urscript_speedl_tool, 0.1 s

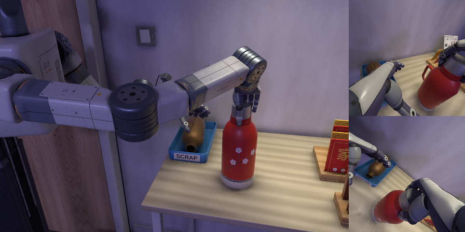R 184 411 843, 0 100 -1, 24 1 97, 55, tips 15 12 124, 21 82 125, 4 83 126, -12 75 121, -28 78 110. L 64 463 920, 64 67 -38, -51 0 -86, 96, tips 15 26 114, 21 -120 115, 3 -121 117, -13 -122 112, -28 -117 93. Base. Camera 1430, -2 43 90, 100 5 0

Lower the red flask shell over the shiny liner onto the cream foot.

speedl(in_tool([0.003, -0.007, 0.003, -0.07, 0.00, -1.08]), a=5) # right
rq_move(148) # right
set_thumb([0.000, 0.000, 0.000]) # right
set_index([0.000, 0.000, 0.000]) # right
set_middle([0.000, 0.000, 0.000]) # right
set_ring([0.000, 0.000, 0.000]) # right
set_little([0.000, 0.000, 0.000]) # right
speedl(in_tool([0.000, 0.000, 0.000, 0.00, 0.00, 0.00]), a=5) # left
rq_move(0) # left
set_thumb([0.000, 0.000, 0.000]) # left
set_index([0.000, 0.000, 0.000]) # left
set_middle([0.000, 0.000, 0.000]) # left
set_ring([0.000, 0.000, 0.000]) # left
set_little([0.000, 0.000, 0.000]) # left
set_base([0.000, 0.000, 0.00])
